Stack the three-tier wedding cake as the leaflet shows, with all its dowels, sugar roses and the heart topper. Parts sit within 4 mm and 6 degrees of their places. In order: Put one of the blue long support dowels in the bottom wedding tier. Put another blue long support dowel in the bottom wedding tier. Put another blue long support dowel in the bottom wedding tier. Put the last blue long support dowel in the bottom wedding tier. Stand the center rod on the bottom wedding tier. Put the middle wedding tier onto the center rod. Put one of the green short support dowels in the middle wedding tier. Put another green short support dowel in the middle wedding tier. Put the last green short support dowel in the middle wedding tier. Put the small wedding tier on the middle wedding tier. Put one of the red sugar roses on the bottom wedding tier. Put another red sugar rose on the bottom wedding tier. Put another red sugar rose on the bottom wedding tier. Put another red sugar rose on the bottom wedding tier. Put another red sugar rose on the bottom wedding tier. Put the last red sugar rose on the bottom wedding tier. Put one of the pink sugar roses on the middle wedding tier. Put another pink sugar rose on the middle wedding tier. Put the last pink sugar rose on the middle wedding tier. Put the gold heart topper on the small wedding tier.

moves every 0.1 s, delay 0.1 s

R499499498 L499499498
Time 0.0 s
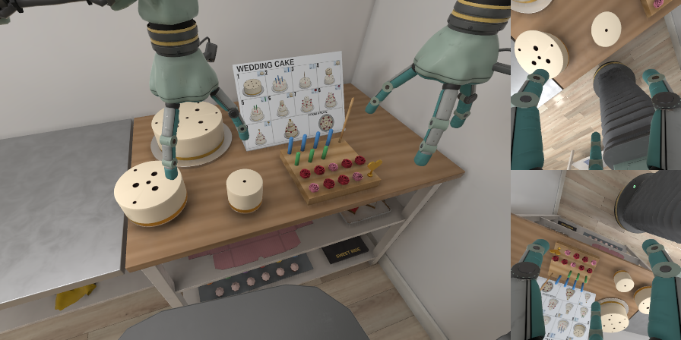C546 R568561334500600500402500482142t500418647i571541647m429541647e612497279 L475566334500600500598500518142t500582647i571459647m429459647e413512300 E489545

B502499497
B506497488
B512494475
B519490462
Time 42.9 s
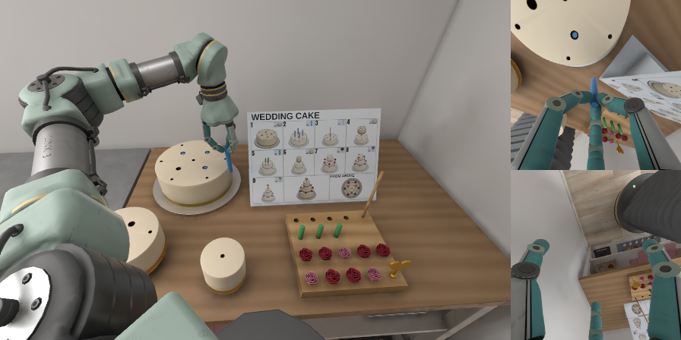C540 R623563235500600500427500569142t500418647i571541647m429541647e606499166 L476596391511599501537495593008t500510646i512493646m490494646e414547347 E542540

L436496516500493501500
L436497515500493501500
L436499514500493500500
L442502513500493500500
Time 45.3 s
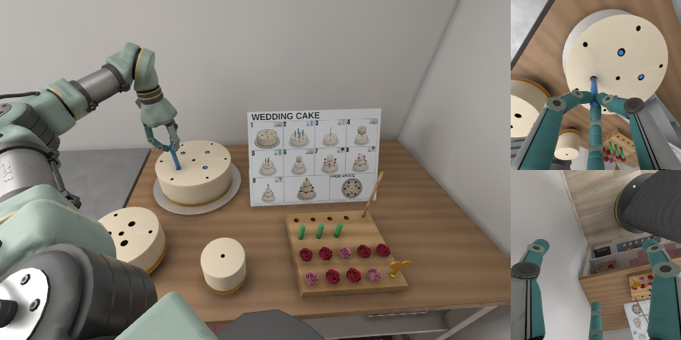C540 R624563235500600500427500569142t500418647i571541647m429541647e606499166 L439603401510599503522495597008t500510646i512493646m490494646e400554337 E542540

L500530498
L500532499
L500531498
L499528498
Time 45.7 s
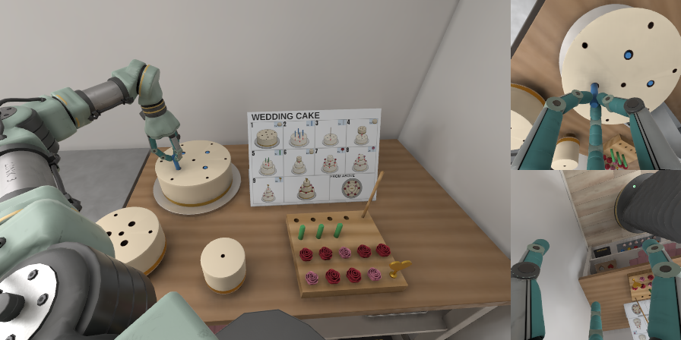C540 R624563235500600500427500569142t500418647i571541647m429541647e606499166 L439615401510599503522494597008t500510646i512493645m489494646e400556337 E542540

L499519498
hold
hold
hold
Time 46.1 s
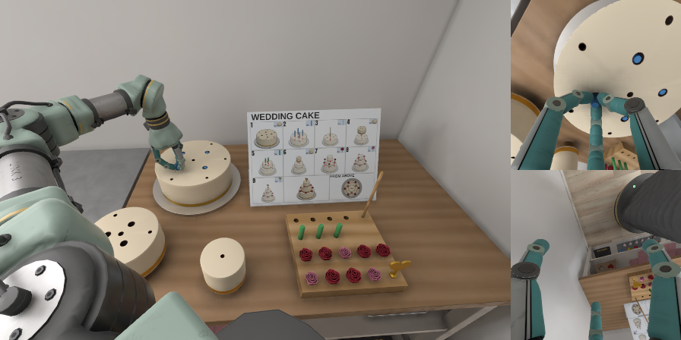C540 R624563235500600500427500569142t500418647i571541647m429541647e606499166 L439621401510599503522494597008t500511646i512494645m489495646e400556337 E542540

hold
L499498497t500494497i492503496m508504496
L499497497t500499500i499500500m501500500
Lt500501500i501499500m499499500
L498496497t500502500i502498500m498498500
L498488497t500503499i503498499m497498499
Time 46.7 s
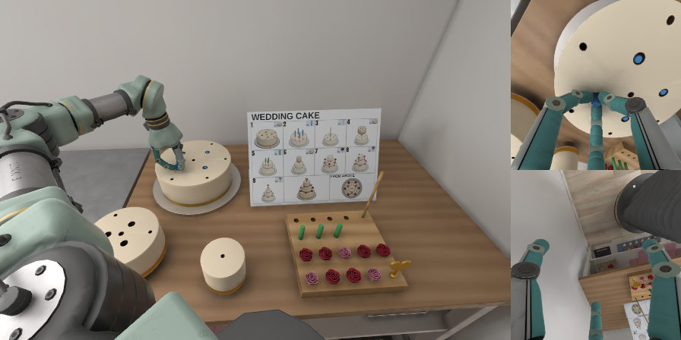C540 R624563235500600500427500569142t500418647i571541647m429541647e606499166 L439621401510599503522494597012t500514647i513493645m488494646e400556337 E542540

L499479497t500508499i507496500m493496500
L507473496500499500500t500511499i508495501m492495500
L517474494
L535477490499498501500t500504500i503498501
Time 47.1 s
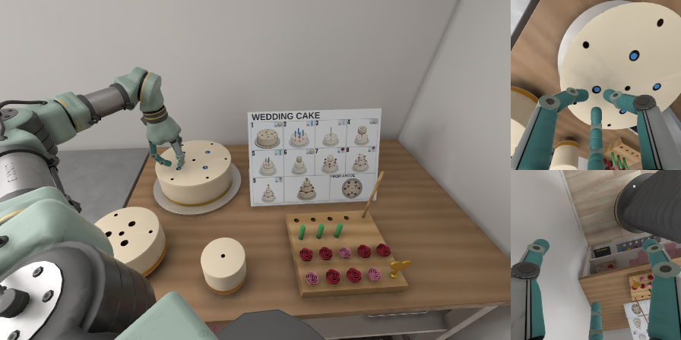C540 R624563235500600500427500569142t500418647i571541647m429541647e606499166 L440615401510599503521495598029t500523646i520489646m481490646e400556337 E542540

L550479487499497501500
Re501501502 L560480485499497502500m499499500e523487519
L565482484500497501500
L566482483500497501500
